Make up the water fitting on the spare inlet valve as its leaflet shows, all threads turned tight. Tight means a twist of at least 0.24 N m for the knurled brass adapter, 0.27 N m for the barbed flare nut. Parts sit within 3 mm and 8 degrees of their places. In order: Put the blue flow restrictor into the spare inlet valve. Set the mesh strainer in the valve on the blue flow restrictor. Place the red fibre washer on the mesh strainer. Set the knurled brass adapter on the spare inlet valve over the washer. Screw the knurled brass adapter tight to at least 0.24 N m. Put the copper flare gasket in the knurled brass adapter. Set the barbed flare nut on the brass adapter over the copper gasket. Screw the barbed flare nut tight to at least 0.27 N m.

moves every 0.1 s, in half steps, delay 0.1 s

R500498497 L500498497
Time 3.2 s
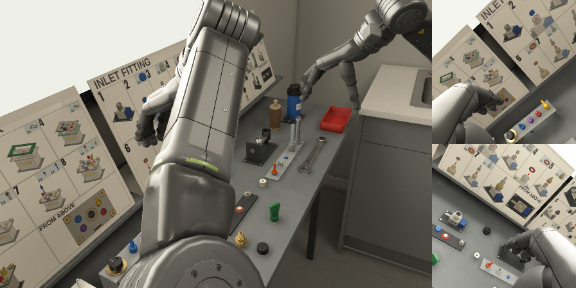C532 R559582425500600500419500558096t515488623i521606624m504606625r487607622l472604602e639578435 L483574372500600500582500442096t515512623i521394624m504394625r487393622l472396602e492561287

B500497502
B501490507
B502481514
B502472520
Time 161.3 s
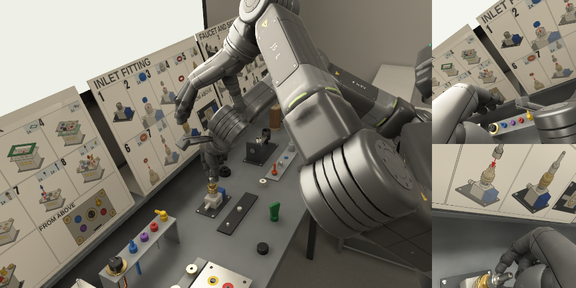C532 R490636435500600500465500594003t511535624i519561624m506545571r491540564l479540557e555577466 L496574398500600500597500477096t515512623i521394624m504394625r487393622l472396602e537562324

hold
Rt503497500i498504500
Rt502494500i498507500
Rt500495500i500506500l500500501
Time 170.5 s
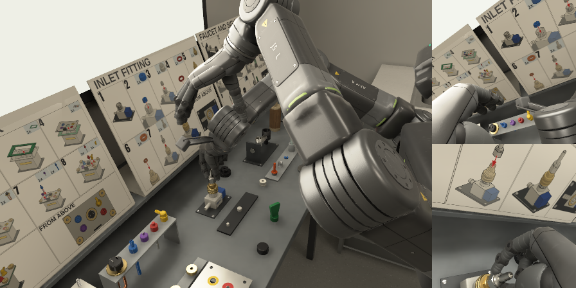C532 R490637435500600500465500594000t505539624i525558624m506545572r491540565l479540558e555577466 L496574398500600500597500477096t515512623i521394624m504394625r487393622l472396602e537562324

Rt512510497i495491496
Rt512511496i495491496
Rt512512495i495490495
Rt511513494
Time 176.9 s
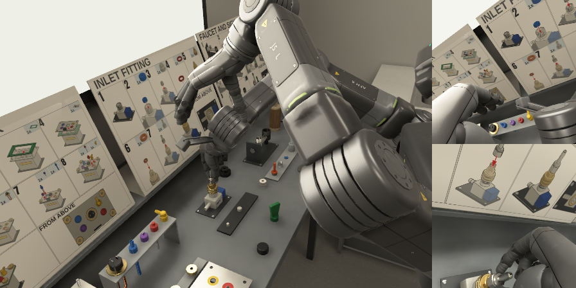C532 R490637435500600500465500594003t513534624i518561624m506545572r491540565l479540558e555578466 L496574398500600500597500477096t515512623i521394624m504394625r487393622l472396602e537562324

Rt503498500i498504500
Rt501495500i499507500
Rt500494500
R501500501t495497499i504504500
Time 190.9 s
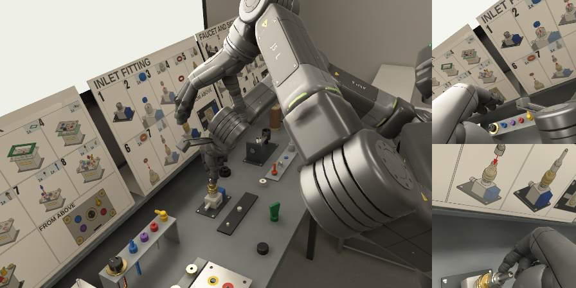C532 R490637435500600500465500594010t516530624i515566625m506545572r491540565l479540558e554578466 L496574398500600500597500477096t515512623i521394624m504394625r487393622l472396602e537562324

Rt488502500i511498500
Rt486506500i513494500
Rt490508500i509493500
Rt499509500i502492499
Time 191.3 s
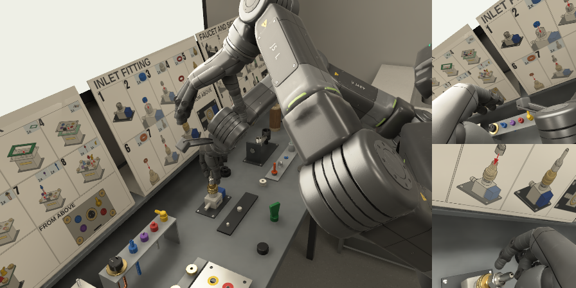C532 R490637435500600500465500594007t503532624i528564625m506545572r491540565l479540558e554578466 L496574398500600500597500477096t515512623i521394624m504394625r487393622l472396602e537562324

Rt508512498i496488497
Rt511514497i493486495
Rt512508499i495491497
Rt512507499
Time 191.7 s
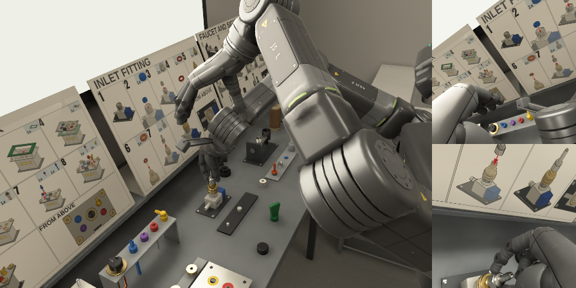C532 R489637435500600500465500594000t504540624i527557624m506545572r491540565l479540558e554578466 L496574398500600500597500477096t515512623i521394624m504394625r487393622l472396602e537562324

Rt512508498i496492497
Rt512509497i495492496
Rt512510496i494491496
Rt512512495
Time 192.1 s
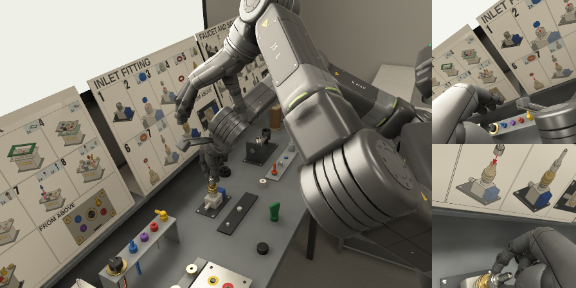C532 R490637435500600500465500594000t507537624i524559624m506545572r491540565l479540558e555578466 L496574398500600500597500477096t515512623i521394624m504394625r487393622l472396602e537562324

Rt512513495i496489496
Ri497489495
Rt510515494
Rt503499499i497504500
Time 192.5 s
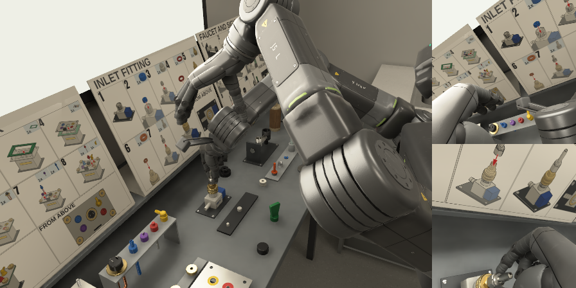C532 R490637435500600500465500594004t514534624i517561624m506545572r491540565l479540558e554578466 L496574398500600500597500477096t515512623i521394624m504394625r487393622l472396602e537562324

Rt502496500i498507501
Rt501495500i498507500
Rt497497500i503504500
R503498500t491500500i509500500
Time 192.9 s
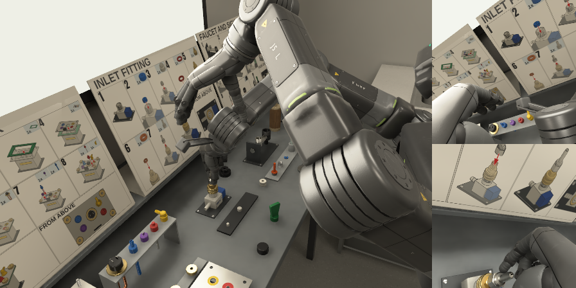C532 R489638435500600500465500594012t516530624i515568624m506545572r491540565l479540558e554578466 L495574398500600500597500477096t515512623i521394624m504394625r487393622l472396602e537562324

Rt486504500i513496500
Rt487507500i512493500
Rt494508500i505492500
Rt504511499i497489498
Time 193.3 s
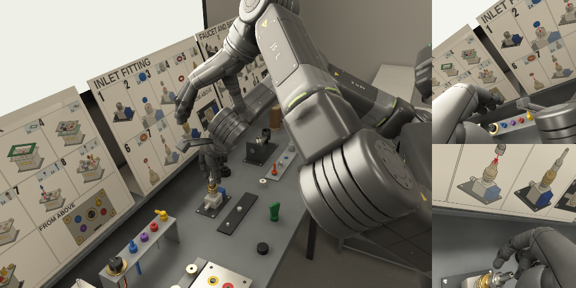C532 R490638435500600500465500594005t501534624i530563624m506545572r491540565l479540558e554578466 L496574398500600500597500477096t515512623i521394624m504394625r487393622l472396602e537562324

Rt511514498i493486496
Rt513509499i494490497
hold
Rt512508498
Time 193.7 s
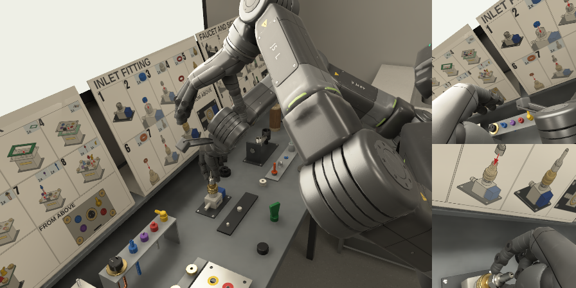C532 R490637435500600500465500594000t505539624i526558624m506545572r491540565l479540558e554578466 L496574398500600500597500477096t515512623i521394624m504394625r487393622l472396602e537562324

Rt511510497i495491496
Rt512511496i495490495
Rt512512495i495490495
Ri496489495
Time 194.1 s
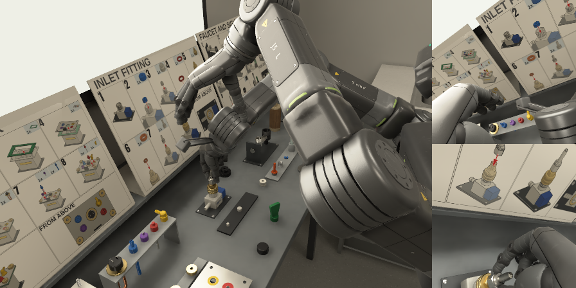C532 R490637435500600500465500594002t509536625i523560624m506545572r491540565l479540558e554578466 L496574398500600500597500477096t515512623i521394624m504394625r487393622l472396602e537562324

Rt511514494i496488495
hold
Rt504499499i497503500
Rt502497500i498505500
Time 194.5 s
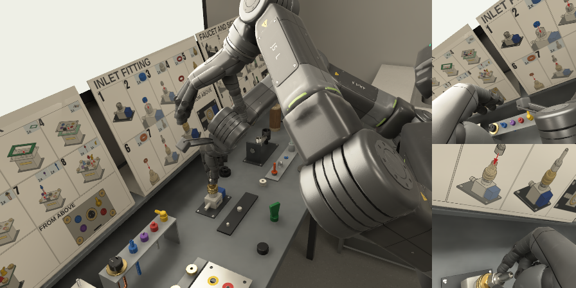C532 R490637435500600500465500594005t515533624i516562624m506545572r491540565l479540558e554578466 L496574398500600500597500477096t515512623i521394624m504394625r487393622l472396602e537562324

Rt501495500i498507500
Rt499497500i501505500
Rt493499500i507502500
Rt487503500i512497500
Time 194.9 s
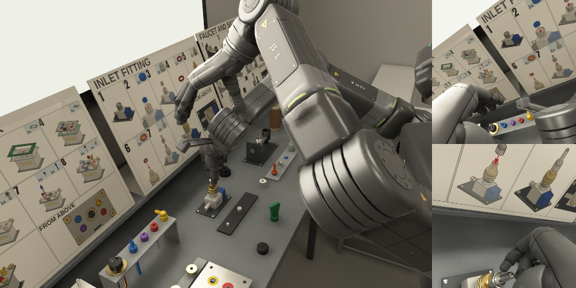C532 R489638435500600500465500594013t515529624i516569624m506545572r491540565l479540558e554578466 L495574398500600500597500477096t515512623i521394624m504394625r487393622l472396602e537562324

Rt486506500i513494500
Rt492508500i508493500
Rt501510499i501491499
Rt508513498i494487497
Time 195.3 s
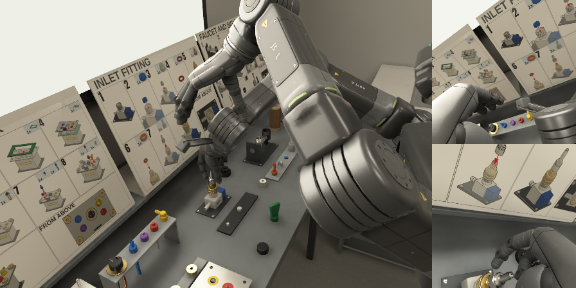C532 R490638435500600500465500594003t501535624i530562624m506545572r491540565l479540558e554578466 L496574398500600500597500477096t515512623i521394624m504394625r487393622l472396602e537562324

Rt511514497i492486495
Rt512508499i495492497
hold
Rt512508498i496492497
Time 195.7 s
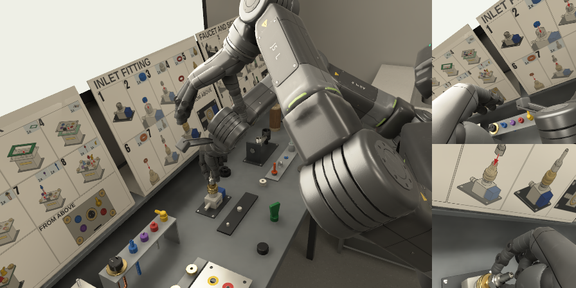C532 R489637435500600500465500594000t505539624i526558624m506545572r491540565l479540558e554578466 L496574398500600500597500477096t515512623i521394624m504394625r487393622l472396602e537562324

Rt512510496i495491496
Rt512511495i495491495
Rt512512495i495490495
hold
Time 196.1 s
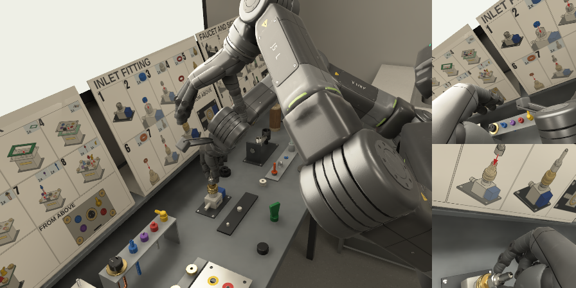C532 R490637435500600500465500594002t509536624i521560624m506545572r491540565l479540558e554578466 L496574398500600500597500477096t515512623i521394624m504394625r487393622l472396602e537562324

Rt510514495i497488496
hold
Rt503498500i498504501
R501500501t501495500i499507501
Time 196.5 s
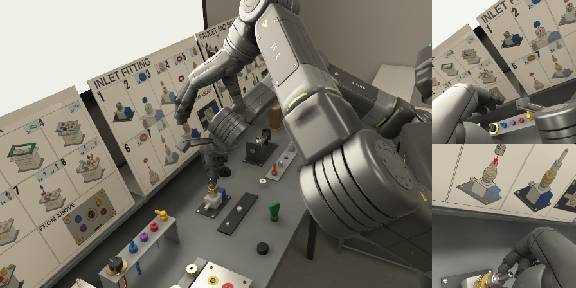C532 R490637435500600500465500594004t517534624i516562624m506545572r491540565l479540558e554578466 L496574398500600500597500477096t515512623i521394624m504394625r487393622l472396602e537562324

Rt499495500
Rt495497500i504504500
Rt489501500i510499500
Rt485505500i513495500
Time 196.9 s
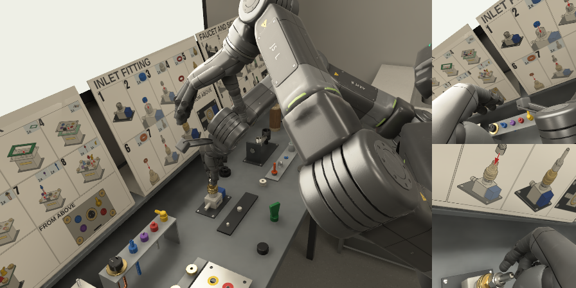C532 R489638435500600500465500594012t514529624i518568625m506545572r491540565l479540558e554578466 L495574398500600500597500477096t515512623i521394624m504394625r487393622l472396602e537562324

Rt488507500i511493500
Rt497509500i504492499
Rt506512498i496489497
Rt512514497i493486495
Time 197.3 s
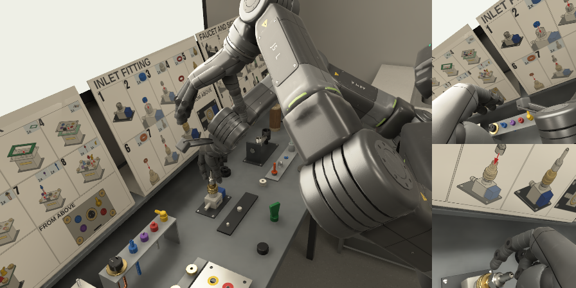C532 R489638435500600500465500594000t502537625i530560624m506545572r491540565l479540558e554578466 L496574398500600500597500477096t515512623i521394624m504394625r487393622l472396602e537562324

Rt513508499i495491497
Rt512507499i496492497
Rt512508498i495492497
Rt512509497i495492496
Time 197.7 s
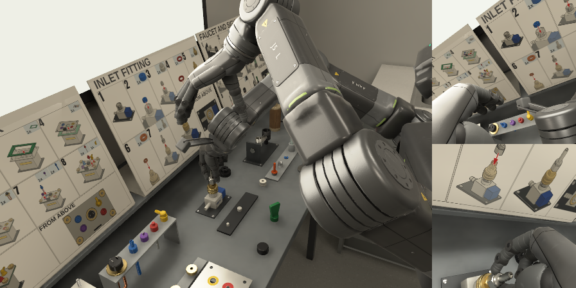C532 R490637435500600500465500594000t506538625i526558624m506545572r491540565l479540558e554578466 L496574398500600500597500477096t515512623i521394624m504394625r487393622l472396602e537562324

Rt512510496i495491496
Rt512512495i495491495
Rt512513495i495490496
hold
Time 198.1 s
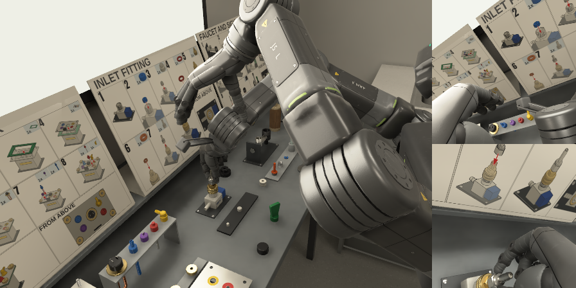C532 R490637435500600500465500594003t510535624i520561624m506545572r491540565l479540558e554578466 L496574398500600500597500477096t515512623i521394624m504394625r487393622l472396602e537562324

Rt509515494i498488496
Rt503499499i497503500
Rt502496500i498506501
Rt501495500i499507500
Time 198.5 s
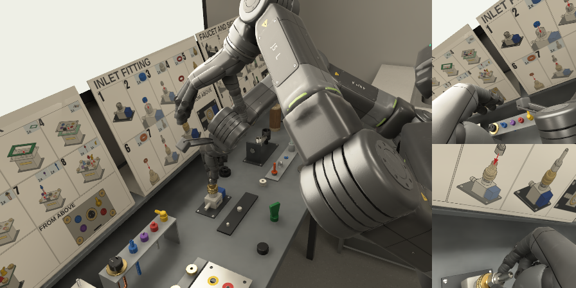C532 R489637435500600500465500594006t516533624i515563624m506545572r491540565l479540558e554578466 L496574398500600500597500477096t515512623i521394624m504394625r487393622l472396602e537562324

Rt498496500i502505500
R503498500t492499500i508501500
Rt487504500i513496500
Rt486507500i512493500
